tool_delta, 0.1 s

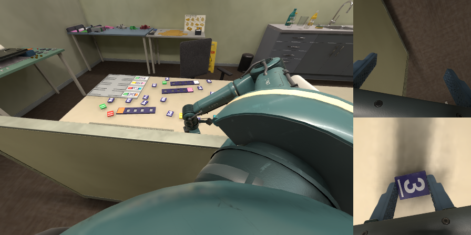R 103 573 417, 23 97 5, 20 0 -98, 48. L -514 226 68, 0 100 0, -68 0 -73, 110. Base. Head -47 44. Camera 592, 0 70 72, 100 0 0

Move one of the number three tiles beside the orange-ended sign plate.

R500500499500500500490 L500500500 B500500500 E501500
